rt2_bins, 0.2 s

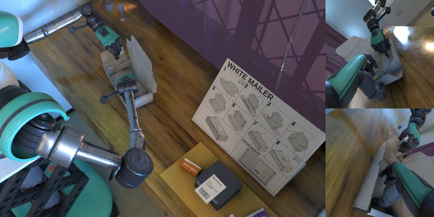R 476 -92 16, 24 -7 -97, 37 93 2, 45, tips 9 4 123, 13 84 125, 6 44 73, -10 40 65, -21 40 58. L 538 73 57, 7 -36 -93, 16 93 -34, 30, tips 16 -16 107, 16 -77 107, 6 -44 74, -10 -40 66, -21 -39 60. Base. Camera -26 -786 1185, 39 39 -84, 70 -71 0

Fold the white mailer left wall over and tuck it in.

0 128 128 128 128 128 128 142 128 128 128 128 128 128 128 128 128 128 128 128 128 128 128 119 109 142 127 119 122 178 128 128 128 128 128 128 128 128 128 128 128 128 128 128 128 128 128 128
